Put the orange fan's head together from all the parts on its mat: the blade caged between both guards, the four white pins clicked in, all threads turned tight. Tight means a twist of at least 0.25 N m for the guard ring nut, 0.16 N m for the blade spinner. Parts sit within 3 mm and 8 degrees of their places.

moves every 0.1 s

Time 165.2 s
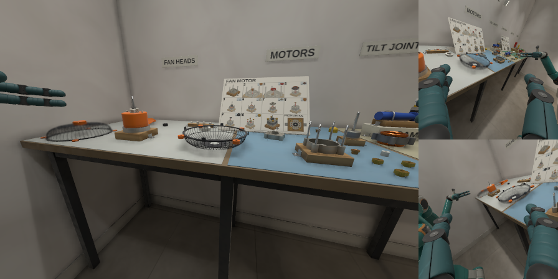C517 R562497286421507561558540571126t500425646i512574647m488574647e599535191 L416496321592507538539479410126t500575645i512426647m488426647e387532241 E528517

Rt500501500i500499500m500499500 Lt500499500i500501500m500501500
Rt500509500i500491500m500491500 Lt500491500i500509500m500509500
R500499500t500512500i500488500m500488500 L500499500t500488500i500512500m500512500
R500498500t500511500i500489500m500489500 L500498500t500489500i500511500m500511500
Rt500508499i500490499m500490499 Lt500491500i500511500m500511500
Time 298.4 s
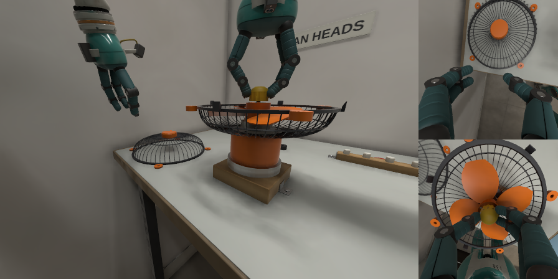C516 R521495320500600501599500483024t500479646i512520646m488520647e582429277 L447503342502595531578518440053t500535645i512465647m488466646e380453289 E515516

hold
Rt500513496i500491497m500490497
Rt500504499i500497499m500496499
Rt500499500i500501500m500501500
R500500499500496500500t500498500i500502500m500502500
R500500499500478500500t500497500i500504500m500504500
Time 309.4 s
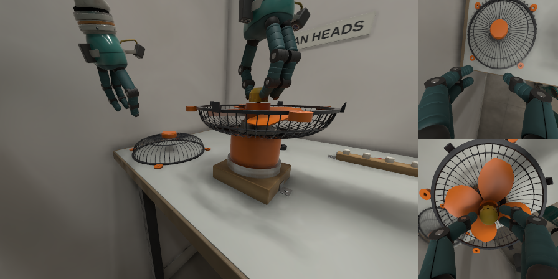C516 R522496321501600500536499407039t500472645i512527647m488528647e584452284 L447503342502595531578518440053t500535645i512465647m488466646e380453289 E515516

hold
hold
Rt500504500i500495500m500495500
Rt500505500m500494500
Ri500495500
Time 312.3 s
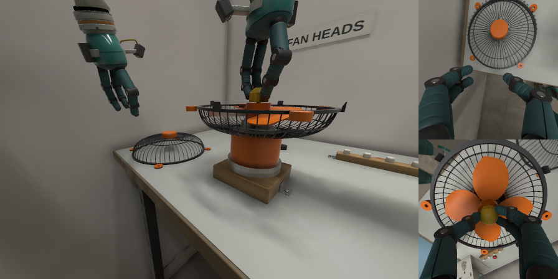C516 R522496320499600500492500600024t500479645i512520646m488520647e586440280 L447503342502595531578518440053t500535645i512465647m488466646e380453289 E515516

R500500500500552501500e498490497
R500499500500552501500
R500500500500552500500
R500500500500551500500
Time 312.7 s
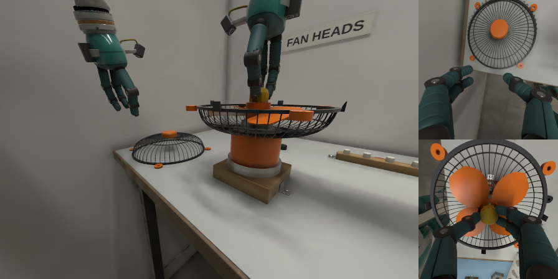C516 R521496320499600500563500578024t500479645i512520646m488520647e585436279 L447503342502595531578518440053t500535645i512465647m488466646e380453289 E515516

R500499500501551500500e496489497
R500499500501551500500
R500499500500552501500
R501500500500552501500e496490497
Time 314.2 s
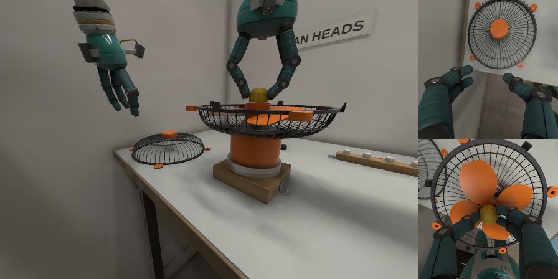C516 R521496320500600501598500479027t500477645i512521647m488522647e582430277 L447503342502595531578518440053t500535645i512465647m488466646e380453289 E515516

R500500499500460500500t500496500i500504500m500504500e503506502
R500500500500450499500t500495500i500506500m500505500
R501500500500448499500i500504500
R501501499500448500500t500498500
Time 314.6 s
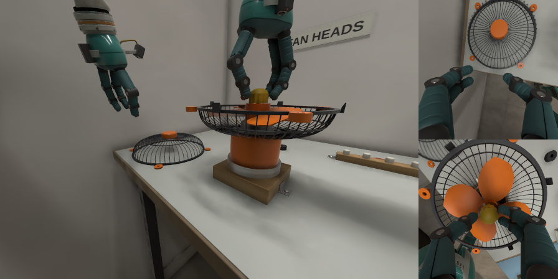C516 R521496320500600501590500544037t500472645i512527647m488526647e584434278 L447503342502595531578518440053t500535645i512465647m488466646e380453289 E515516

R501500500500448500500e503507502
R500500500500448499500
R500500500500447499500 L500500500
R500500499500447500500
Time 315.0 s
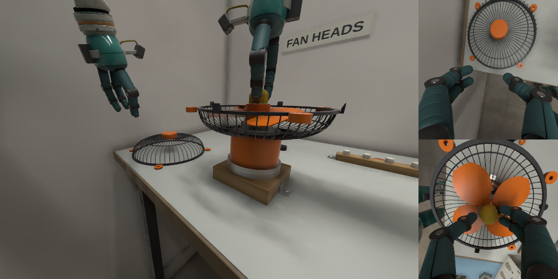C516 R522496320499600501533500594038t500472645i512527647m488527647e585438280 L447504342502595531578518440053t500535645i512465647m488466646e380453289 E515516

R501500500500448500500
R501500500500448499500e501506502
R501500500500448499500
R500499500500448499500
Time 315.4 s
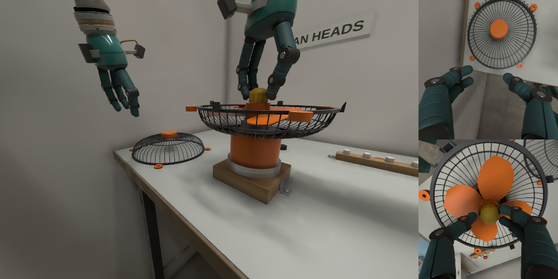C516 R522496320499600500458499591038t500472645i512527647m488527647e586441280 L447503342502595531578518440053t500535645i512465647m488466646e380453289 E515516

R501500501500447499500
R501501501499447499500e499505502
R500500501499448499500
R499500501500448499500
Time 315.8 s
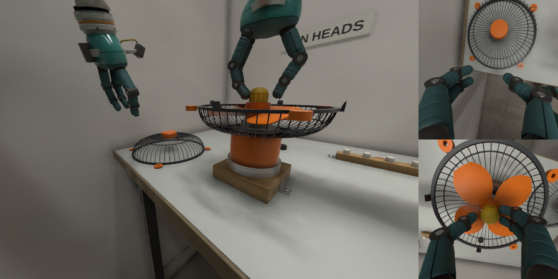C516 R522496320500600499407500536038t500472645i512527647m488527647e586444282 L447503342502595531578518440053t500535645i512465647m488466646e380453289 E515516

R500500501500448500500
R500500500500448500500e499505502
R500500500500447499500
R500500501500447499500
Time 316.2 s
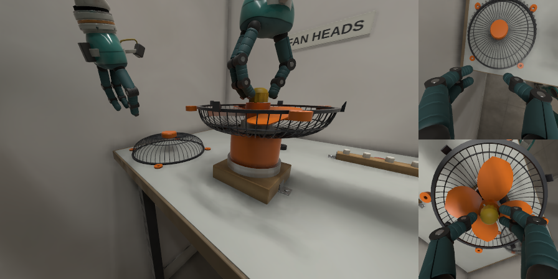C516 R522496320500600499408500460038t500472645i512527647m488527647e585447283 L447503342502595531578518440053t500535645i512465647m488466646e380453289 E515516

R500500501500448499500
R499500500500448500500e499502501
R499500500499447499500
R499500500500447499500
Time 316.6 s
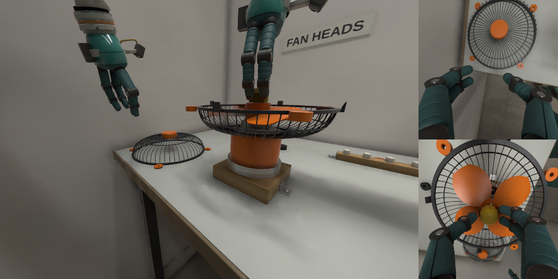C516 R522496321501600499462500408038t500472645i512527647m488527647e585449283 L447503342502595531578518440053t500535645i512465647m488466646e380453289 E515516

R499501500500448500500
R499500500500448500500
R500500500500451499500e499502501
R499500500500469499500
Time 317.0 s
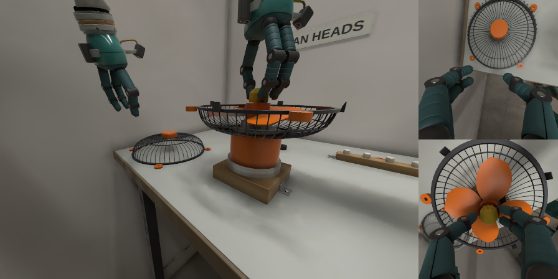C516 R522496321501600500535500406038t500472645i512527647m488527647e584452284 L447503342502595531578518440053t500535645i512465647m488466646e380453289 E515516

hold
hold
hold
Rt500505500i500495500m500494500
hold
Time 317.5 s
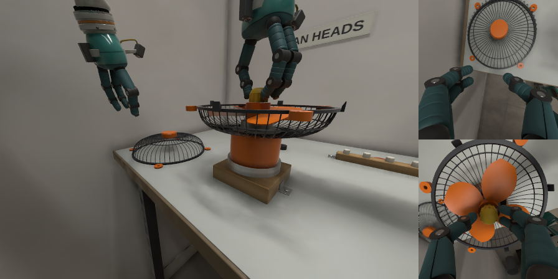C516 R521496321501600501544500410037t500472645i512527647m488526647e584451284 L447503342502595531578518440053t500535645i512465647m488466646e380453289 E515516

Rt500505500i500495500
Rt500505500i500495500m500494500
Rt500505500i500495500m500494500
Rt500501500i500495500m500499500
Rt500504499i500497499m500496499
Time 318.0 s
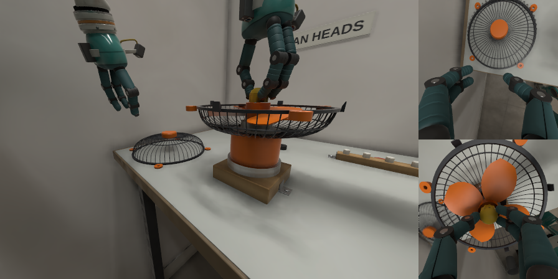C516 R521496321501600500544500410026t500477646i512521647m488521648e584451284 L447503342502595531578518440053t500535645i512465647m488466646e380453289 E515516

R500501500500504500500t500510496i500493497m500492497
R501501500500521501500t500516494i500489496m500487495
R501501500500539501500t500517494i500488496m500487495
R501500500500549500500t500517494m500487495e499493499
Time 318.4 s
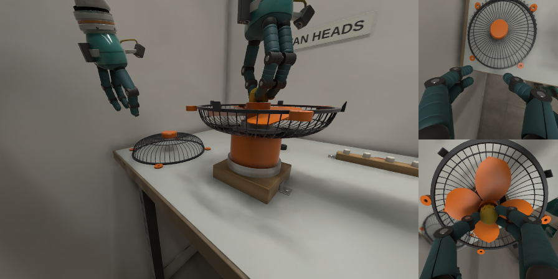C516 R522496321501600500516500401024t500479645i512520646m488520647e585451284 L447503342502595531578518440053t500535645i512465647m488466646e380453289 E515516

R501500500500551500500m500487496
R501500500500551501500
R501500500500551501500
R501500500500551500500e501494498
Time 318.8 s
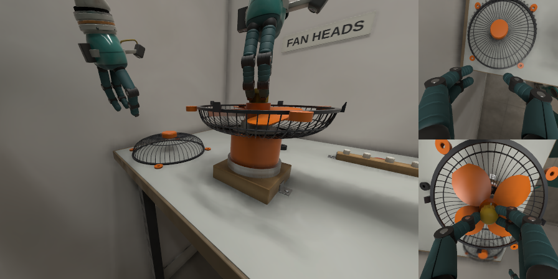C516 R522496321500600499445499417024t500479645i512520646m488520647e585450283 L447503342502595531578518440053t500535645i512465647m488466646e380453289 E515516

R501500499500551500500
R501500499500551500500
R501500499500552500500e502492497
R501500499501551501500
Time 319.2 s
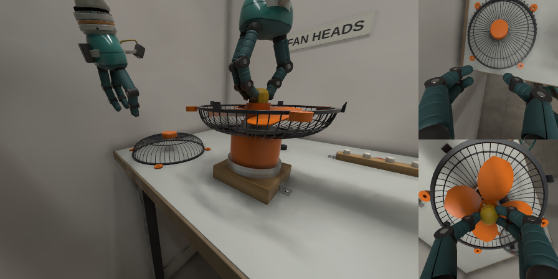C516 R522496320500600499403500478024t500479645i512520646m488520647e585446283 L447503342502595531578518440053t500535645i512465647m488466646e380453289 E515516

R501500499501551501500
R501500499500551501500
R500500499500552500500e499492498
R500500499500551500500
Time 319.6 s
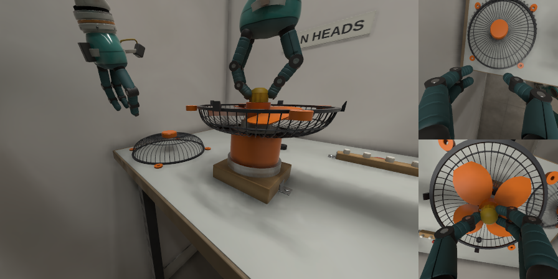C516 R522496320499600499414500551024t500480645i512520647m488520647e586444281 L447503342502595531578518440053t500535645i512465647m488466646e380453289 E515516

R500500499500551501500
R500500499500551501500e500493498
R500500499500549500500
R500500499500536500500
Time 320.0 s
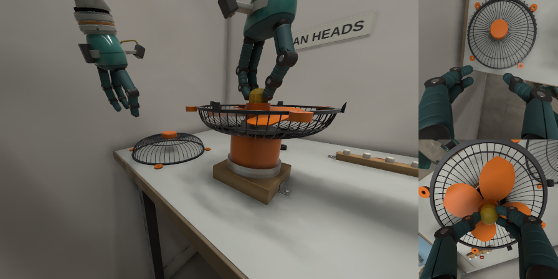C516 R522496320499600500470500595024t500480645i512520647m488520647e586441281 L447503342502595531578518440053t500535645i512465647m488466646e380453289 E515516

R500500500500523500500
R500500500500516500500
R500500500500513500500
R500500500500510500500e500496499
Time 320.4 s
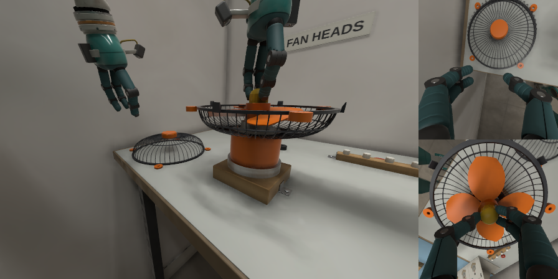C516 R522496320499600500497500600024t500480645i512520647m488520647e586440280 L447503342502595531578518440053t500535645i512465647m488466646e380453289 E515516

R500500500500496500500
hold
hold
hold
hold
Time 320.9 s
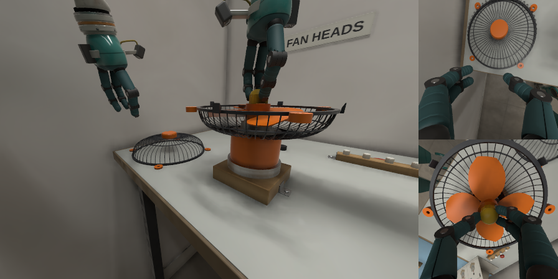C516 R522497320499600500494500600024t500480645i512520647m488520647e586440280 L447503342502595531578518440053t500535645i512465647m488466646e380453289 E515516

R500500500500504500500
R500500500500508500500
R500500500500507500500
hold
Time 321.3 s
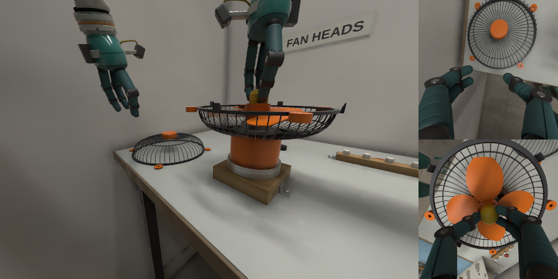C516 R522497320499600500502500600024t500480645i512520647m488520647e585440280 L447503342502595531578518440053t500535645i512465647m488466646e380453289 E515516

hold
R500500500500502500500
R500500500500504500500
hold
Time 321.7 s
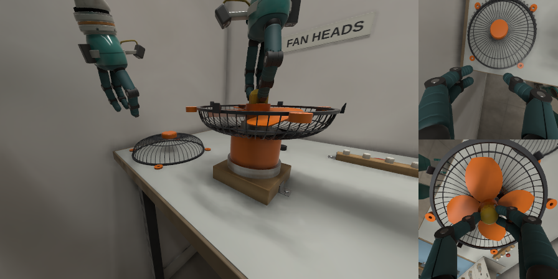C516 R522497320499600500504500600024t500480645i512520647m488520647e585440280 L447503342502595531578518440053t500535645i512465647m488466646e380453289 E515516

hold
R500500500500503500500
R500500500500505500500
hold
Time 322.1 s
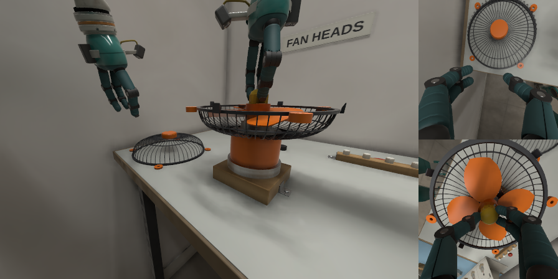C516 R522497320499600500508500600023t500480645i512520647m488520647e585440280 L447503342502595531578518440053t500535645i512465647m488466646e380453289 E515516

hold
R500500500500503500500
R500500500500504500500
R500500500500504500500
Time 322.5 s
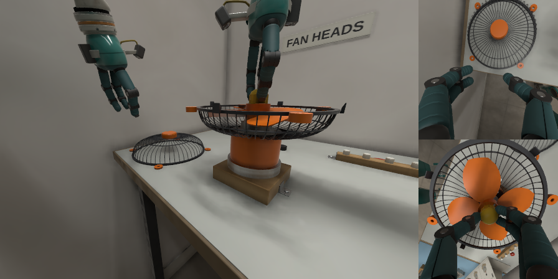C516 R522497320499600500511500599023t500480645i512520647m488520647e585440280 L447503342502595531578518440053t500535645i512465647m488466646e380453289 E515516

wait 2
Rt500511496i500490497m500489496
Rt500504499i500497499m500496499
Rt500499500i500501500m500501500
Rt500498500i500502500m500502500
Rt500497500i500503500m500503500
Rt500496500i500504500m500504500
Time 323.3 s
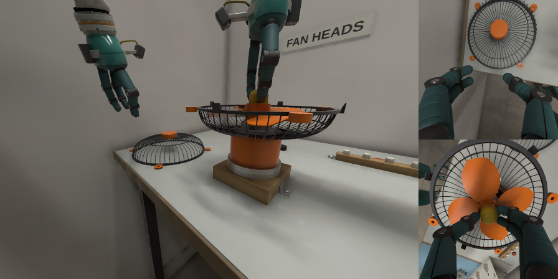C516 R522497320499600500513500599029t500476645i512523647m488523647e585440280 L447503342502595531578518440053t500535645i512465647m488466646e380453289 E515516

Rt500493500i500507500m500507500
Rt500495500
Ri500503500m500503500
Ri500501500
Rm500500499
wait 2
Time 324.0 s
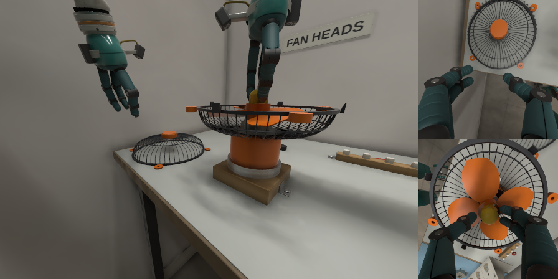C516 R522497320499600500513500599040t500471646i512529647m488528647e585440280 L447503342502595531578518440053t500535645i512465647m488466646e380453289 E515516

R500486500 L508502509497493498500t500506500i500495500m500494500
R503474500 L516505519493484496500
R520472504503500499500 L526507530488475495500m500495500
R539479507505500498500 L533510537485469495500
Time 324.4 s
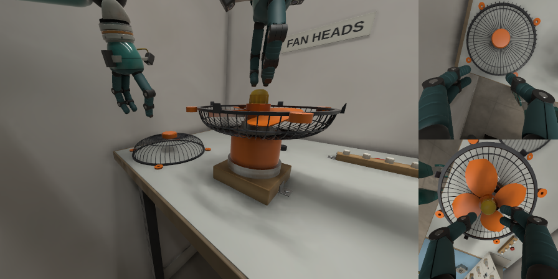C516 R525488320500600502513498599041t500471646i512529647m488528646e587436278 L453505350501598522590509457063t500541645i512461647m488461647e389458299 E515516

R554489509507500498500 L537514540485466496500
R561500510508500497500e539501475 L534517538486467498500
R562506510508500497500e538503473 L523520526490476499500
R561508510508500496500 L512520514495487500500
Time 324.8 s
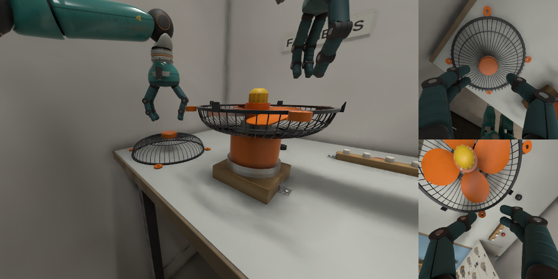C516 R549486325503599513513487598041t500471646i512529647m488529646e603436268 L466512364500600501600500499064t500541645i512460647m488460646e411464314 E515516

R560511509508500496500 L504513506499495500500
R560515509508500497500
R560519510508500497500
R558521510508500497500e524512474
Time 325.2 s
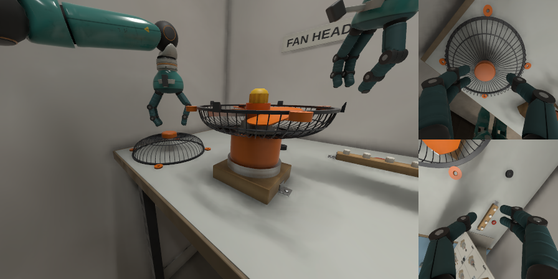C516 R575493330508597525512474596041t500471646i512529647m488529646e617442257 L467515366500600500600500504064t500541645i512460647m488460646e413466315 E515516

R555522509507500497500e520511476
R551521508507500497500e517511478
R539518506505500497500e512508483
R525510505504500498500e507505490
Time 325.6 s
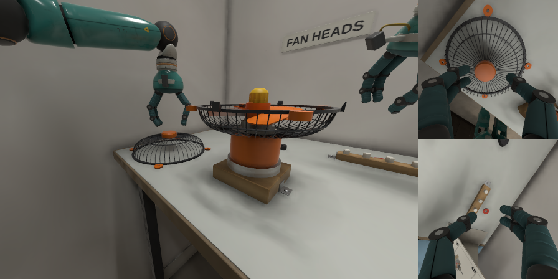C516 R597501334511593534511465593041t500471646i512529647m488529646e624446247 L467515366500600500600500504064t500541645i512460647m488460646e413466315 E515516

R512505502
hold
hold
hold
hold
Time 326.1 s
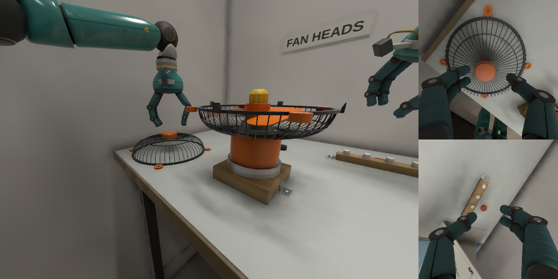C516 R600503334512593535510463593041t500471646i512529647m488529646e625447246 L467515366500600500600500504064t500541645i512460647m488460646e413466315 E515516

hold
L498506497
L496513494
L496519495
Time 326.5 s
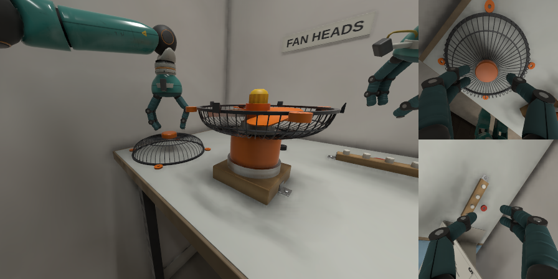C516 R600503334512593535510463593041t500471646i512529647m488529646e625447246 L466519364500600500600500504064t500541645i512460647m488460646e412467314 E515516

L498520498
L499513500
L500505500
hold
hold
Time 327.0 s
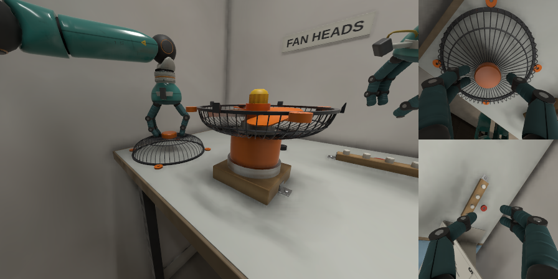C516 R600503334512593535510463593041t500471646i512529647m488529646e625447246 L466524364500600500600500504064t500541645i512460647m488460646e411470314 E515516

Lt500496500i500504500m500504500
Lt500495500i500505500m500505500
hold
Lt500495500i500505500m500505500
Lt500495500i500505500m500505500
Lt500495500i500505500m500505500
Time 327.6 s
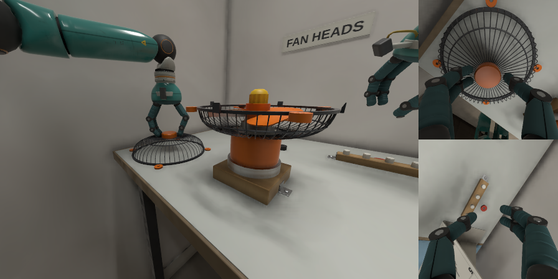C516 R600503334512593535510463593041t500471646i512529647m488529646e625447246 L466524364500600500600500504051t500535645i512467647m488466647e411470314 E515516

Lt500495500i500505500m500505500
Lt500495500i500506500m500505500
Lt500495500i500506500m500505500
Lt500499500i500501500m500501500
Lt500490497i500508497m500508498
Lt500480493i500516495m500515495
Lt500472490i500521493m500521494
Lt500474490
Lt500473490i500521494m500521494
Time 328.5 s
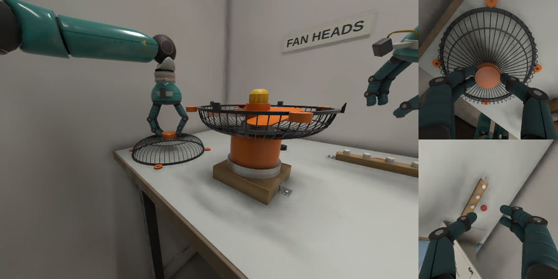C516 R600503334512593535510463593041t500471646i512529647m488529646e625447246 L466524364500600500600500504039t500528645i512473646m488472646e411470314 E515516

hold
hold
L500480500
L500460500
L501444500
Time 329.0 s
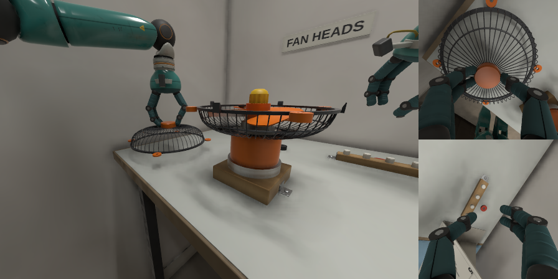C516 R600503334512593535510463593041t500471646i512529647m488529646e625447246 L466513364500600500600500504039t500528645i512473646m488472646e411466314 E515516

R500500500 L501439500
L502434499e510465500
L506437495e511456497
L519446485e513453495
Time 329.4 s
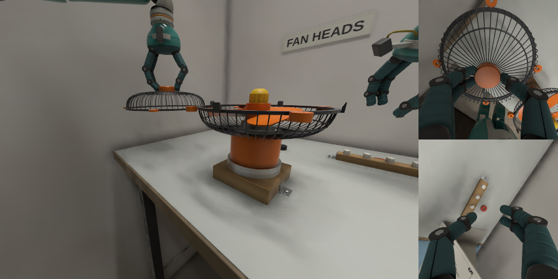C516 R600503334512593535510464593041t500471646i512529647m488529646e625447246 L468486362500600500600500504039t500528645i512473646m488472646e415451314 E515516

L533458475e517462496
L544472467
L549484463
Re500500500 L550494461e526485500
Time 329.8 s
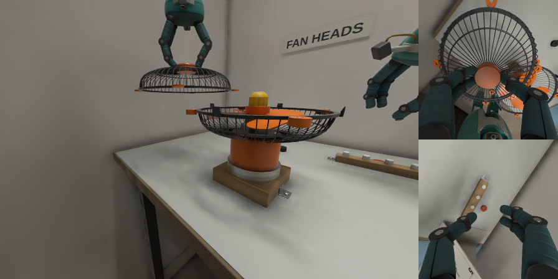C516 R600504334512593535510464593041t500471646i512529647m488529646e625447246 L487477348500600500600500504039t500528645i512473646m488472646e423441313 E515516

Re501503499 L551493460500501500500e528483499
L551496459e531489500
L551498461e535494501
L549501463499501500500e537494499
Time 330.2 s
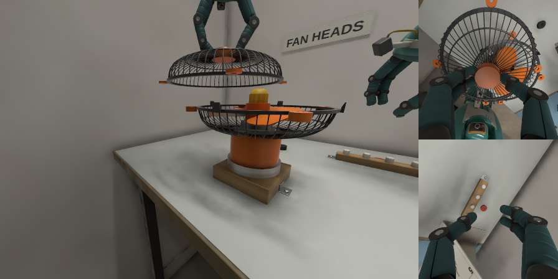C516 R600503334512593535510464593041t500471646i512529647m488529646e625447246 L509474331499600500600501503039t500528645i512473646m488472646e437435313 E515516

L545500465
L534502473
L522503482
L510502492
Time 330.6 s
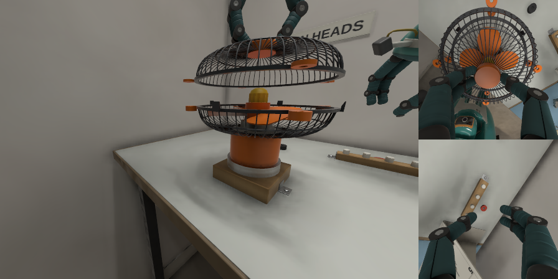C516 R600502335512593535510463593041t500471646i512529647m488529646e625447246 L522475321499600500600501502039t500528645i512473646m488472646e449433313 E515516

hold
hold
hold
hold
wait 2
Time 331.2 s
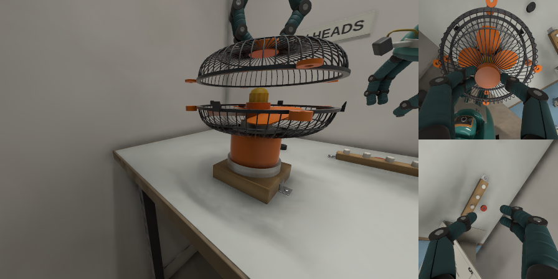C516 R600502335512593535510464593041t500471646i512529647m488529646e625447246 L522475321500600500600501502039t500528645i512473646m488472646e450433313 E515516

L500511500
L500521500
L500521500
L500514500
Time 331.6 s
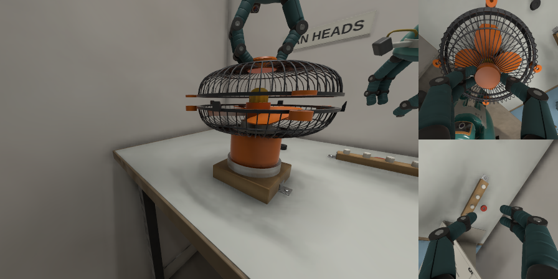C516 R600502335512593535510464593041t500471646i512529647m488529646e625447246 L522482321499600500600501502039t500528645i512473646m488472646e449436314 E515516

L500511500
L500510500
hold
L500501500
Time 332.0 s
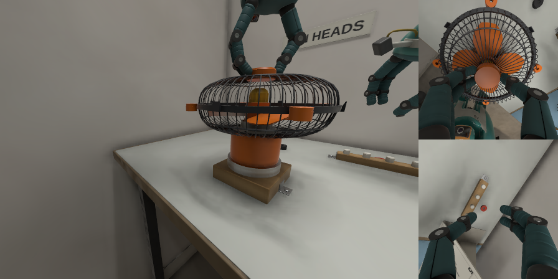C516 R600502335512593535510463593041t500471646i512529647m488529646e625447246 L522486321499600500600501502041t500529645i512472646m488471646e449438315 E515516

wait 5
L500501500t500487496i500511497m500511497
Lt500500499i500501500m500501500
Lt500501500i500499500m500499500
Lt500502500i500497500m500497500
Lt500503500i500496500m500496500
Lt500507500i500492500m500493500
Li500491500
Li500491500
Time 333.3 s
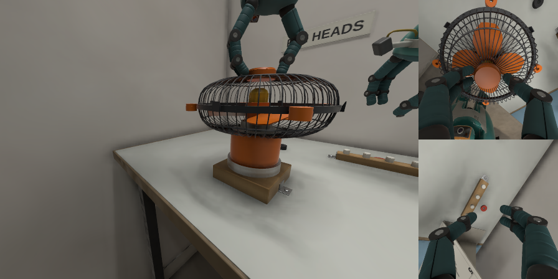C516 R600502335512593535510464593041t500471646i512529647m488529646e625447246 L522486321499600500600501502054t500536645i512466646m488465646e449438315 E515516

Li500493500
Li500498500
Lt500501501i500502501
hold
Li500502500
Li500502500
hold
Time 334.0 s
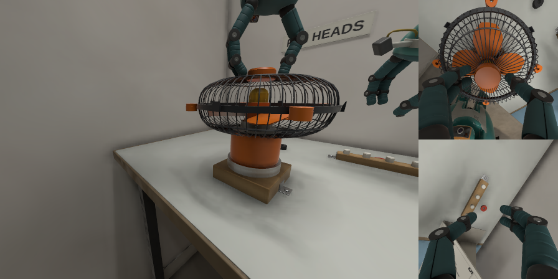C516 R600502335512593535510463593041t500471646i512529647m488529646e625447246 L522486321499600500600501502059t500539646i512462647m488463646e449438315 E515516

R503503498498502502500t500508500i500491500m500492500 L500493500
R509508494495506505500t500512500i500488500m500489500 L499480500
R517516488490512507500t500512500i500488500m500489500 L485476501501499500500
R523524482485518510500t500505499i500496499m500497500 L463484502503499500500
